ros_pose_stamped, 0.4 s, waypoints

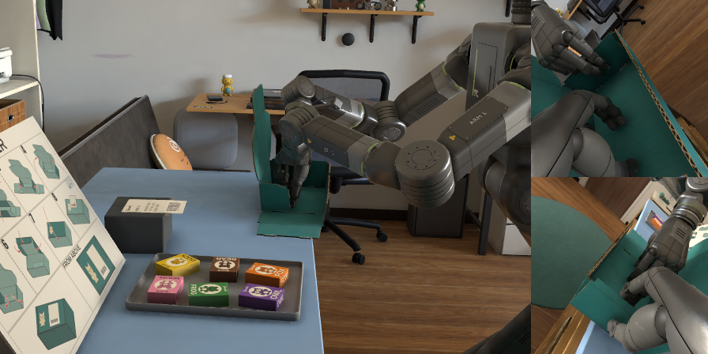R 464 -113 901, 0 10 -99, -3 99 10, 5, tips 15 37 123, 23 57 125, 7 56 124, -10 43 55, -22 42 51. L 488 33 879, 12 -2 -99, 1 100 -1, 46, tips 15 -17 124, 23 -77 125, 6 -78 125, -10 -40 66, -21 -39 60. Base. Camera 517 1486 1341, 2 -96 -27, -100 -3 3
right_pose: {position: {x: 0.4636, y: -0.1130, z: 0.9015}, orientation: {x: -0.015, y: 0.999, z: 0.052, w: 0.000}}
right_gripper: {position: 0.0048}
right_thumb: {thumb_x: 0.0152, thumb_y: 0.0372, thumb_z: 0.1234}
right_index: {index_x: 0.0229, index_y: 0.0575, index_z: 0.1254}
right_middle: {middle_x: 0.0066, middle_y: 0.0565, middle_z: 0.1236}
right_ring: {ring_x: -0.0098, ring_y: 0.0430, ring_z: 0.0553}
right_little: {little_x: -0.0217, little_y: 0.0417, little_z: 0.0505}
left_pose: {position: {x: 0.4880, y: 0.0329, z: 0.8789}, orientation: {x: 0.007, y: 0.998, z: -0.008, w: 0.061}}
left_gripper: {position: 0.0461}
left_thumb: {thumb_x: 0.0150, thumb_y: -0.0165, thumb_z: 0.1242}
left_index: {index_x: 0.0232, index_y: -0.0770, index_z: 0.1253}
left_middle: {middle_x: 0.0064, middle_y: -0.0782, middle_z: 0.1253}
left_ring: {ring_x: -0.0099, ring_y: -0.0401, ring_z: 0.0661}
left_little: {little_x: -0.0214, little_y: -0.0390, little_z: 0.0598}
base: {forward: 0.0000, left: 0.0000, turn_left: 0.000}

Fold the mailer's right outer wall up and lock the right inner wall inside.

right_pose: {position: {x: 0.4628, y: -0.1128, z: 0.9003}, orientation: {x: -0.015, y: 0.999, z: 0.052, w: -0.001}}
right_gripper: {position: 0.0000}
right_thumb: {thumb_x: 0.0162, thumb_y: 0.0490, thumb_z: 0.1194}
right_index: {index_x: 0.0219, index_y: 0.0504, index_z: 0.1230}
right_middle: {middle_x: 0.0063, middle_y: 0.0528, middle_z: 0.1219}
right_ring: {ring_x: -0.0099, ring_y: 0.0429, ring_z: 0.0554}
right_little: {little_x: -0.0213, little_y: 0.0417, little_z: 0.0506}
left_pose: {position: {x: 0.4875, y: 0.0333, z: 0.8650}, orientation: {x: 0.006, y: 0.998, z: -0.008, w: 0.061}}
left_gripper: {position: 0.0475}
left_thumb: {thumb_x: 0.0150, thumb_y: -0.0160, thumb_z: 0.1242}
left_index: {index_x: 0.0242, index_y: -0.0790, index_z: 0.1259}
left_middle: {middle_x: 0.0064, middle_y: -0.0783, middle_z: 0.1253}
left_ring: {ring_x: -0.0099, ring_y: -0.0409, ring_z: 0.0657}
left_little: {little_x: -0.0214, little_y: -0.0391, little_z: 0.0598}
base: {forward: 0.0000, left: -0.0001, turn_left: 0.000}
